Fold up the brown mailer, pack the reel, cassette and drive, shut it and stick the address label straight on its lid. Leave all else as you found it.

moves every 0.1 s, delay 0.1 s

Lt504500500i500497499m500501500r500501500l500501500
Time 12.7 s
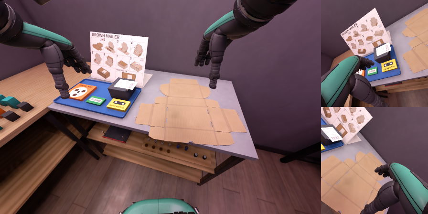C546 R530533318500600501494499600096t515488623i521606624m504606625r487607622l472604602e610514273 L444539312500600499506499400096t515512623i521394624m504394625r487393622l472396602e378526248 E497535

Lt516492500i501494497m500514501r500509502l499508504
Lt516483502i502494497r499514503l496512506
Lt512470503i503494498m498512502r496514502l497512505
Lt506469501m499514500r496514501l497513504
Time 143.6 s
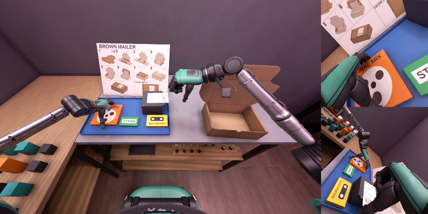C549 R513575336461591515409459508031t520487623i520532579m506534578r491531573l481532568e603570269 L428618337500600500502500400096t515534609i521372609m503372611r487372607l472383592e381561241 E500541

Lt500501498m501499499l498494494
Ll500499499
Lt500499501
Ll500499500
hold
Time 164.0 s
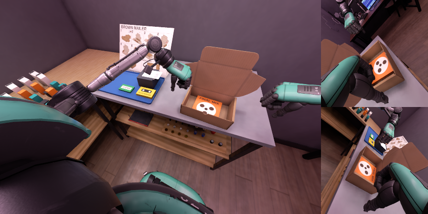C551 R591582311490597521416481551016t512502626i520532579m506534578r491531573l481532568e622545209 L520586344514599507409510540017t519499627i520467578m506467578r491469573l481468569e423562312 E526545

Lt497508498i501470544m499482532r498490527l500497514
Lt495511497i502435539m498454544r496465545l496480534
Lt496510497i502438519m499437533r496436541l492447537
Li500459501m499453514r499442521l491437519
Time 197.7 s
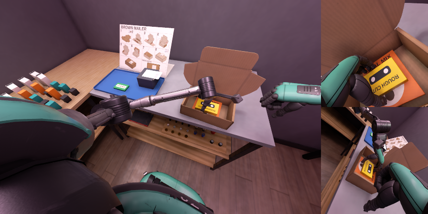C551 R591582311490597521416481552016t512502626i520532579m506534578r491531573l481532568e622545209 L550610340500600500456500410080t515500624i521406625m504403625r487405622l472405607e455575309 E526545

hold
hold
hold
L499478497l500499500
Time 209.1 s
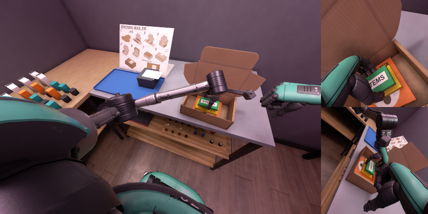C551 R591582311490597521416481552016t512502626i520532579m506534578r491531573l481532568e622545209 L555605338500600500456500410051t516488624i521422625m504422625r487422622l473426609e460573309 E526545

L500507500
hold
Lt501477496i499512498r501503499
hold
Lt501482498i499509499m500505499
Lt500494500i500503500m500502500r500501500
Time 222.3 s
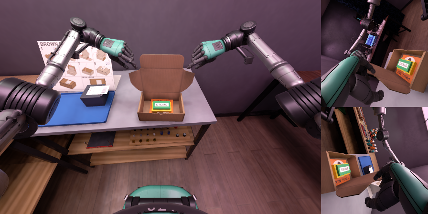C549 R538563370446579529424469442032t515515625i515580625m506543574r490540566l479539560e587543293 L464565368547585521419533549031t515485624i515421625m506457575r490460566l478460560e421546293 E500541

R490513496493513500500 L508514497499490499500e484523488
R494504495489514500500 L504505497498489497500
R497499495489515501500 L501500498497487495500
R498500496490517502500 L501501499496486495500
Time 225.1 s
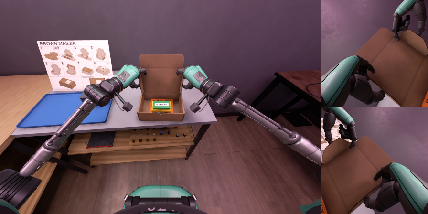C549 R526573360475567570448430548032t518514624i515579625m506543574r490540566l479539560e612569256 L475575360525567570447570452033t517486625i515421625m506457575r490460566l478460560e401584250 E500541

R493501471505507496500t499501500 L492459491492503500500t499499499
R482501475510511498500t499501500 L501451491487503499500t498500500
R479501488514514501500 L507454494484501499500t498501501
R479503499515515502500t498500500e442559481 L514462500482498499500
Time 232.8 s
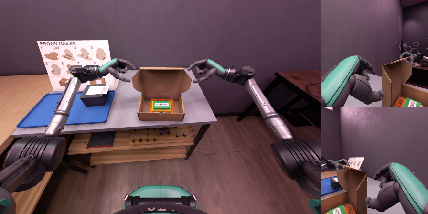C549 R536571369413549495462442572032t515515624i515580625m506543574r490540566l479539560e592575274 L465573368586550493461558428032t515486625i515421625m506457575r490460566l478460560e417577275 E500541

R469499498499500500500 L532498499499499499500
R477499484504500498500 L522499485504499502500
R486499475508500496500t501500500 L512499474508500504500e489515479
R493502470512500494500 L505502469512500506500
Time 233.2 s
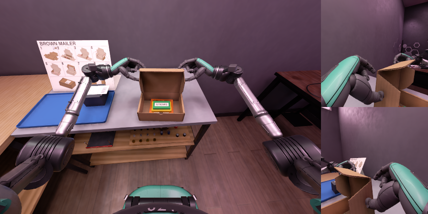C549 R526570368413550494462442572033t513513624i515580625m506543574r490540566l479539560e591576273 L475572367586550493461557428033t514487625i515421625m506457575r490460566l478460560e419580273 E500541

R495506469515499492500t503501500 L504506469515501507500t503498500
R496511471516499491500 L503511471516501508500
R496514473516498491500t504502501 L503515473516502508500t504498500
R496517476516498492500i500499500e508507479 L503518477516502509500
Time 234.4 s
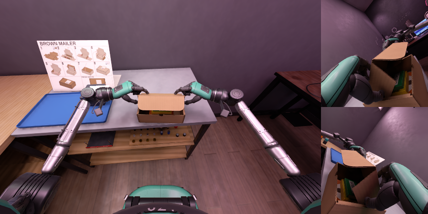C549 R524591346433570525435428526032t517514625i515580625m506543574r490540566l479539560e597586252 L477592346567570524435571474033t516486624i515419625m506457574r490460566l478460560e414592251 E500541

hold
Lt499499500i500503500
Rt499502500 L500500500500500501500
R507493496498503498500t499495501i501505501
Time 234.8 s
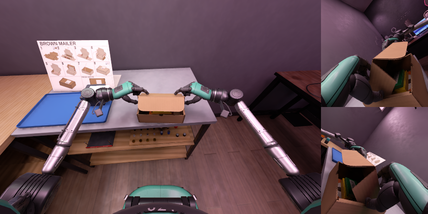C549 R524591346433570525434429524033t515514624i514580625m506543574r490540566l479539560e597586253 L477593346567570524435571475033t515486624i515419625m506457574r490460566l478460560e414592251 E500541

R518481489494508494500t499489500i501511500 Li501504500
R520473485492511491500t500490500
R511473484491512490500t501495500i500505500 Lt499499499
R501477486490513490500 Li500505499
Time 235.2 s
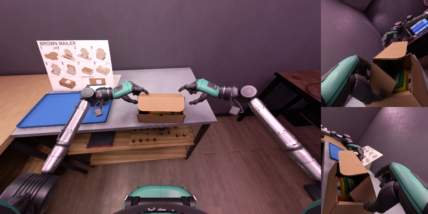C549 R531584342443578526432437537047t514505624i515590625m506543574r490540566l479539560e606581248 L476593346566571524434571475033t515486624i515420626m506457574r490460566l478460560e413592251 E500541

R495481488490513491500i500499500 Li501505499
R492483490490513491500 Lt500498500
R489486491490513490500
R487488494490513490500
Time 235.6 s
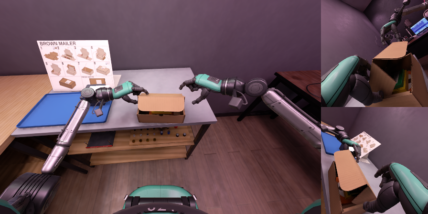C549 R529576338459588524433453558047t515504625i515589625m506543574r490540566l479539560e616568249 L477593346566571524434571475033t514486624i515420625m506457574r490460566l478460560e414592251 E500541

R485490496490513490500 Lt501497500i501505500
R482492498490513490500
R479494498490514490500 Lt501497501i501505501
R475495497490514490500
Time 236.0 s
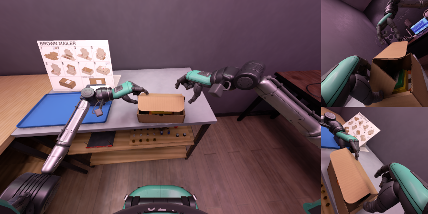C549 R522573335478596516441474577047t515504625i515589625m506543574r490540566l479539560e609567263 L477593346566571524434571475032t515486624i515420625m506457574r490460566l478460560e414592251 E500541

R472496495490513490500
R467499494490513490500
R461503494491513490500
R456509496493511491500 Li501505499
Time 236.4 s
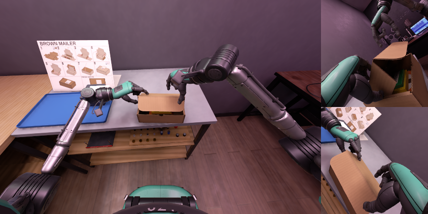C549 R512573333492600506453491588047t515504625i515589625m506543574r490540566l479539560e598568275 L476592346566571525434571475032t515486625i515420626m506457574r490460566l478460560e413592251 E500541

R453516499494508493500
R462520502496505496500e463500517
R479518504 Lt501498499
R494512504500501500500
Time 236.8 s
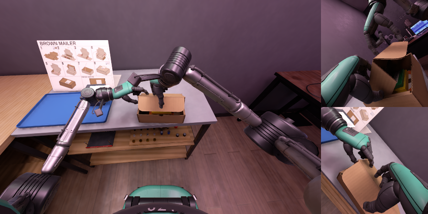C549 R495579332502600499462502593047t515504625i515589625m506543574r490540566l479539560e579568287 L477593346566571524434571475032t515485625i515420625m506457574r490460566l478460560e414592251 E500541

R500506501
Li500504500
hold
hold
L486491505496501505500t501503500i500497500
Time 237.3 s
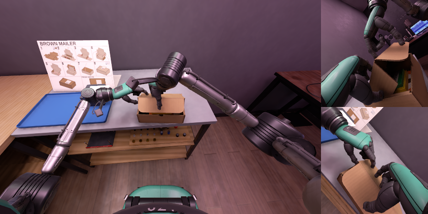C549 R495581333501600499463501593047t515504625i515590625m506543574r490540566l479539560e577568287 L477593346566571524434571475031t515486624i515423625m506457574r490460566l478460560e414592251 E500541

L475484512492502510500t501511500i500489500
Ri500499500 L477485520489503514500t500516500i500483500
L489493524488503515500t499512500
L498497526488503516500
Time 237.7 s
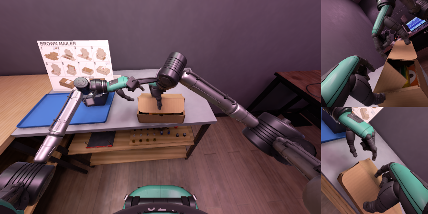C549 R495581333501600499463501593047t515504625i515590625m506543574r490540566l479539560e577568287 L469589350558580515426560471046t516495624i515412626m506457575r490460566l478460560e409585259 E500541

L502499525488503516500
L506501524488503516500
L510503524489503516500
L515507524489503516500
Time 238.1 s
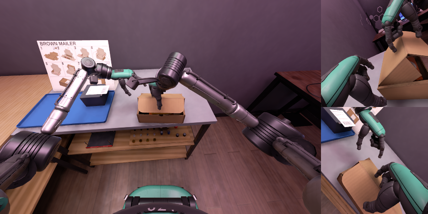C549 R495581333501600499463501593047t515504625i515590625m506543574r490540566l479539560e577568287 L469589359540592497413536466055t515501624i515406625m506457575r490460566l478460560e413573276 E500541

L519512522489503516500
Ri500499501 L521526514491502513500
L520538504494501509500
L511539494
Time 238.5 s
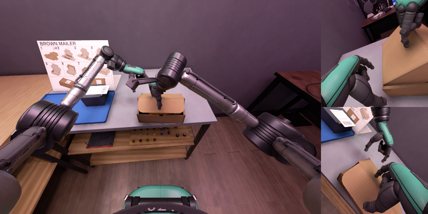C549 R495581333501600499463501593047t515504625i515590625m506543574r490540566l479539560e577568287 L475595367519596481407512466055t515501624i515406625m506457575r490460566l478460560e427560290 E500541

R499501500501500500500 L504529488500500501500
R497506501506500502500 L499516490
R495511502511500504500i501498500
R493513504512500505500
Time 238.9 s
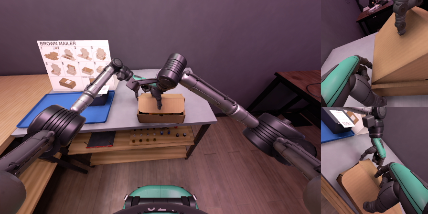C549 R494583334499600505463495593047t515504625i515589626m506543574r490540566l479539560e579570285 L478608364516596479406508466055t515501624i515406625m506457575r490460566l478460560e429565288 E500541

R493513508509500504500t500502500i501500500
R495515512505500503500t500508500i500496500m500500499r500500499l500500499
R498517514502500501500i500497500m500500497r500500498l500500498
R499515508502500501500t501509500i500495500r500500497l500500498 L500500500
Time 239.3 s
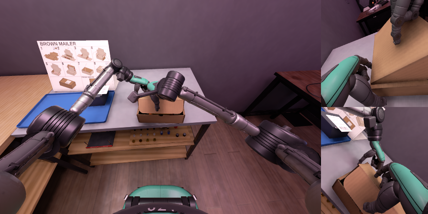C549 R492587337495599515463484592047t515503624i515588626m506543574r490540565l479539559e580573283 L477608364516596479406508466055t515501624i515406625m506457575r490460566l478460560e428565288 E500541

R500513501503500501500m500500497l500500498
R500511498504500502500m500500497r500501498l500501498 L500500500
R501511497m500500497r499501498l500501498
R502507494495500498500t499505500i500498500m500500497r499500497l500501498
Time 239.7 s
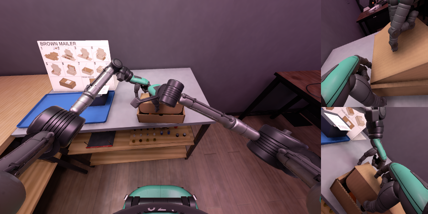C549 R491592339493598520464479591044t516506624i515587626m506544570r491540562l479539557e582575280 L478608364516596479406508466055t515501624i515406625m506457575r490460566l478460560e428565288 E500541

R503504492486500494500t499503500i500499500r500501498l500500498
R502503493481500492500t499501500i500499500
R500505495480500492500t499502500i500495500m500500501r500500501l501500500
R499509496482500493500t500496500i501498500m500500506r500497504l501498503e484492513
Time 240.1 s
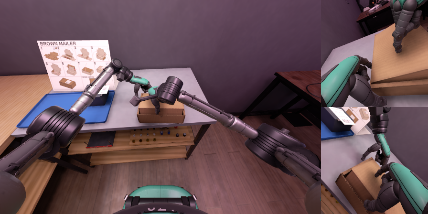C549 R493594336498600506463494593044t515509624i515591625m506544567r490541560l478540554e579574282 L478608364516596479406508466055t515501624i515406625m506457575r490460566l478460560e428565288 E500541

R499512497485500494500i501497501m500500506
R499509498491499497500t500496500m500500505r500499503l500498503
Rl500500502
R500504499498500499500r500501501
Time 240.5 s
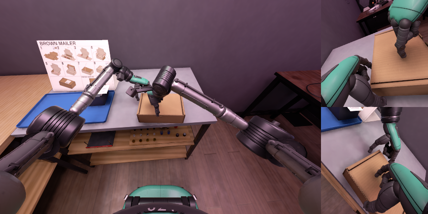C549 R492596334506599487463515592047t515505624i514591625m506543573r490539564l479538557e574571286 L478608364516596479406508466055t515501624i515406625m506457575r490460566l478460560e428565288 E500541

Ri502496501r500501501
Ri502495500r500501501l500501501
Rr500501501
R500501499i502495500 L500496501t500496500i500503500
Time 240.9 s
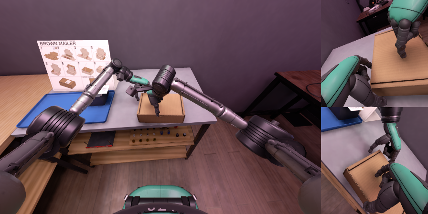C549 R492596334506599486464515592047t515505624i514591625m506543574r490540565l479539559e573571286 L478608364516596479406508466055t515501624i515406625m506457575r490460566l478460560e428565288 E500541

R500482499i502494501 L499478506t500490500i500509500
R502463500499498500500 L496457511t500487500i500512500
R513460505500492500500i499500500 L489446508t500487500i500512500
R526474509500485499500i499503500 L480449502500500501500t500488500i500512500e487477505
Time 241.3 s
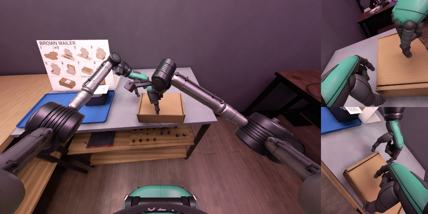C549 R493589334507599485463516591045t515505624i516586626m506543574r490540566l479539559e572569288 L477599366516596479406508466042t515492624i515414625m506457575r490460566l478460560e429561290 E500541

R533487511499482499500 L467463499501501503500t500490500i500512500
R533492512499481499500 L457478499503502506500t500491500i500511500
R533496513499480499500 L456492500506505510500t500492500i500505500
R532497514499480500500 L461497501508507514500t500498500i499504500
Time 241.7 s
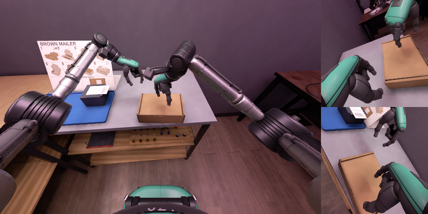C549 R504582338511598486443518580046t515505624i515589626m506543574r490540566l479539559e581565288 L464584367512597480406505468021t515479624i515429626m506457574r490460566l478460560e422554291 E500541

R532498513499480500500 L469499500509508516500t500497500
R532498513500481499500 L474500500509509516500i500505499m500500499r500500499
R532498513500481499500 L477500500509509516500t501490498i502512497m500500497r500500497l501500498
R530499513499480499500 L478501501509508516500t500499500i500502500m500499500r500500499l501500500
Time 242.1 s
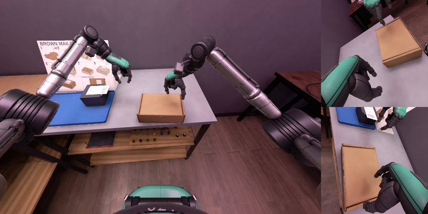C549 R518581344516598489423519561046t515505624i515589626m506543574r490540566l479539559e588562285 L450583367490599492403488478015t515475624i515433625m506457574r490460566l478460560e416551290 E500541

R530499514499480499500 L479501501509508516500i499496501m500500501r500500501
R530499514499480499500 L480501501509508516500
R530499514500480499500 L481501500509508516500
R528499514500482499500 L482502500509508516500i500499500
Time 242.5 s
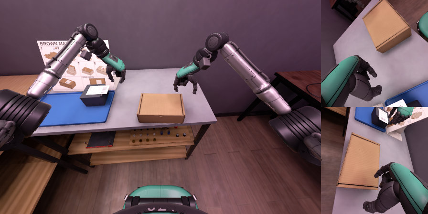C549 R530581350519598493409520537046t515505624i515589626m506543574r490540566l479539559e591559285 L440583368467594507406468486013t515473624i515434625m506456574r490460566l479461560e412550288 E500541

R518499509500488500500 L482502500509508516500
L483502500510508516500
L482502500510508516500
L482503500509508516500
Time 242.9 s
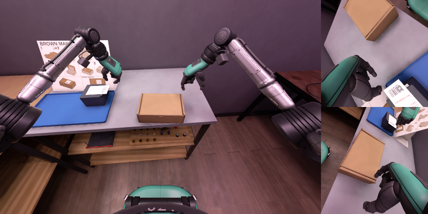C549 R538580354520598496404520520046t515505624i515589626m506543574r490540566l479539559e591557286 L432584369448582524414449491014t515474624i515433625m506456574r490460566l479461560e406551284 E500541

L482503500509508516500
L484507500509508515500
L489520500506506511500
L494532500503504507500e494508492
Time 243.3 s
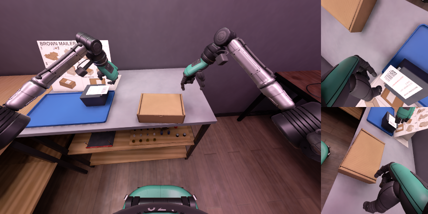C549 R538580354520598496404521520046t515505624i515589626m506543574r490540566l479539559e591557286 L424585369435565541427432493014t515474624i515433625m506456574r490460566l479461560e401552280 E500541

L498525500
L499510500501500501500
hold
hold
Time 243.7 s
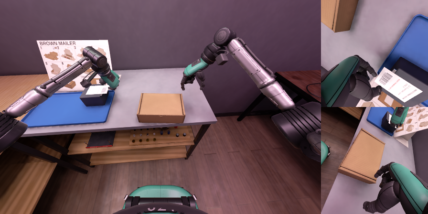C549 R538580354520598496404521520046t515505624i515589626m506543574r490540566l479539559e591557286 L422593369433559545432427493014t515474624i515433625m506456574r490460566l479461560e399554277 E500541

hold
hold
L500508502
L499516504500499500500
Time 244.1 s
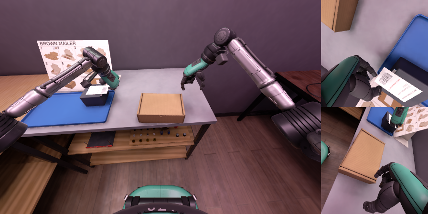C549 R538580354520598496404521520046t515505624i515589626m506543574r490540566l479539559e591557286 L422594370433559545431428493014t515474624i515433625m506456574r490460566l479461560e400555277 E500541

L494517503500498500500
L489511501
L491505500
hold
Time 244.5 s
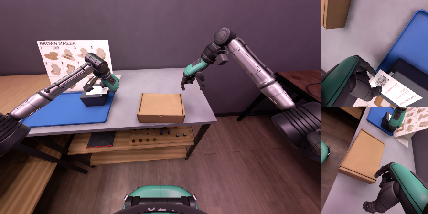C549 R538580354520598496404521520046t515505624i515589626m506543574r490540566l479539559e591557286 L419600370432559543432427492014t515474624i515433625m506456574r490460566l479461560e400556277 E500541

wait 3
Lt500497500i500503500
Lt500495500i500505500
Li500505500
Lt500496500i500505500
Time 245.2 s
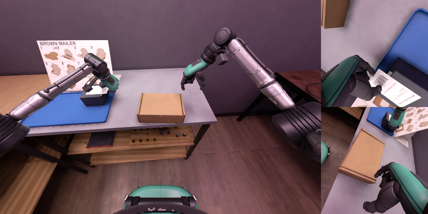C549 R538580354520598496404521520046t515505624i515589626m506543574r490540566l479539559e591557286 L419600371432559543432427492009t515470624i515436626m506457574r490460566l479461560e400556277 E500541

Lt500496500i500505500
Lt500496500i501505500
Lt500496500i501506500
Lt500496500i501505500
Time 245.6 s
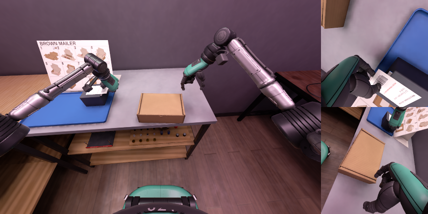C549 R538580354520598496404521520046t515505624i515589626m506543574r490540566l479539559e591557286 L419600371432559543432427492002t515466624i516442626m506457574r490460566l479461560e400556277 E500541

Lt500496500i500506500
Lt500496500
Lt500497499i500504499
Lt501492497i502509496m500500498r500500498l500500498
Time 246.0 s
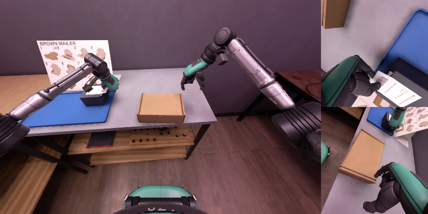C549 R538580354520598496404521520046t515505624i515589626m506543574r490540566l479539559e591557286 L419599371432559544432428492000t515464625i516446626m506457574r490460566l479461560e399556277 E500541

Lt501487495i502512495m500500497r500500497
Lt501486495i502511495m500500497r500500497l500500497
Lt502486495i502510496m500500497r500500497
Lm500500497r500500497l501500498
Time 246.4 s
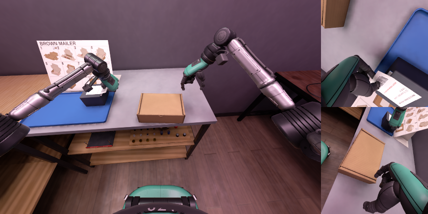C549 R538580354520598496404521520046t515505624i515589626m506543574r490540566l479539559e591557286 L419599371432559543432427492000t515462624i517449625m506456571r490460564l479460558e400556277 E500541

Lm500500497r500500497l501499498
Lm500500497r500500497l501499498
Lm500500497l500500498
Lm500500497r500499497l500500498
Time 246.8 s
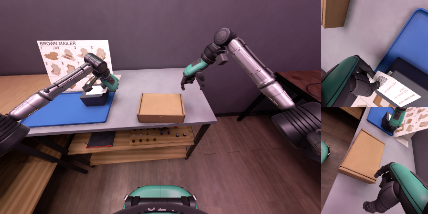C549 R538580354520598496404521520046t515505624i515589626m506543574r490540566l479539559e591557286 L419599371432559543432427491000t515462624i518450624m506456567r490460560l479460554e400556277 E500541

Lm500500497l500500498
hold
L500497499t503487495m500499498r499499499l500499498
L498478499
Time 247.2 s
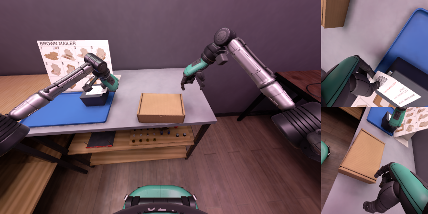C549 R538580354520598496404521520046t515505624i515589626m506543574r490540566l479539559e591557286 L419599371432559543432427491000t515462624i518450624m506456564r491459557l479460552e400556277 E500541

L496456499
L493442499i501510496r500499499
L492443497500501500500t503490497i501509497
L500455495500505500500t502494498i500505498r500499499
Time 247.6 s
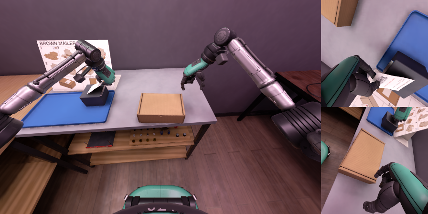C549 R538580354520598496404521520046t515505624i515589626m506543574r490540566l479539559e591557286 L417585370432559544432428492000t515460623i517450625m506455563r490458557l478459551e398551278 E500541

L512468492500510500500t503493498i501506498
L524483489500516500500t503491497i501507497
L531492486500519501500t502495499i500503499
L533497485500520501500t502494498i500505498
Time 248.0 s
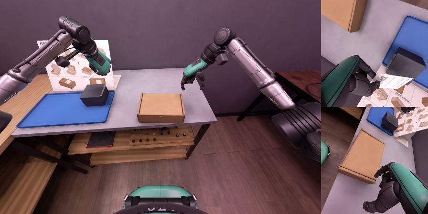C549 R538580354520598496404521520046t515505624i515589626m506543574r490540566l479539559e591557286 L422571368439559552431428501000t515460623i517450625m506455563r490457556l478459551e397547277 E500541

L533498486500520500500t502495499i500503499
L533499487499520500500t503493498i501505498
L534500487499520500500t502496499i500503499m500500501r500500501l500500501e500500500
L534501486500520500500
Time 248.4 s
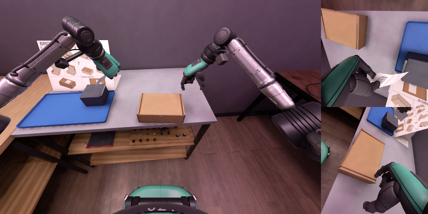C549 R538580354520598496404521520046t515505624i515589626m506543574r490540566l479539559e591557286 L436570363456559568435427520000t515461624i517449625m506455563r490457556l478459551e396548276 E500541

L532500486500520500500t502495498
L532500487500520500500t502494498i501506498
L533500487500520500500t502495498i501504498
L533500487499520500500t502496499
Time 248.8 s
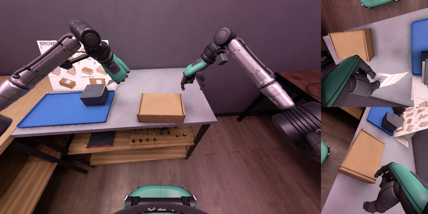C549 R538580354520598496404521520046t515505624i515589626m506543574r490540566l479539559e591557286 L451570358477559578443427538000t516460624i517449625m506455564r490458557l478459552e396549277 E500541

L533500488499520500500m500500501
L532499488500520500500t502495498i501505498
L532500488500520500500t501496499i500503499
L532500488500520500500r500500501l501500501
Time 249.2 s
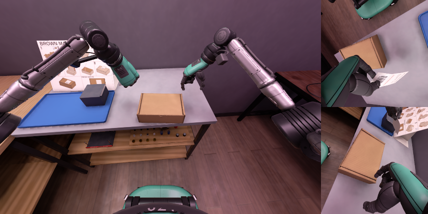C549 R538580354520598496404521520046t515505624i515589626m506543574r490540566l479539559e591557286 L467570352502559581458427554000t516460623i517449625m506455565r490458557l478459552e400550279 E500541

L533500489500520500500
L533501489500520500500
L533502489499520500500
L532504489499520499500
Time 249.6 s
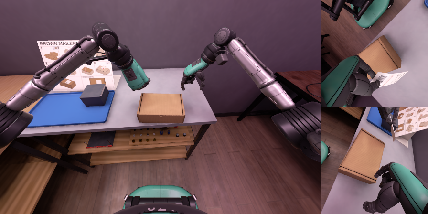C549 R538580354520598496404521520046t515505624i515589626m506543574r490540566l479539559e591557286 L480570348522559578473427563000t516460624i517448625m506455565r490458558l479459553e404551282 E500541

L533507489500521499500
L533509489500520500500
L531509490500519500500
L519506494500512500500
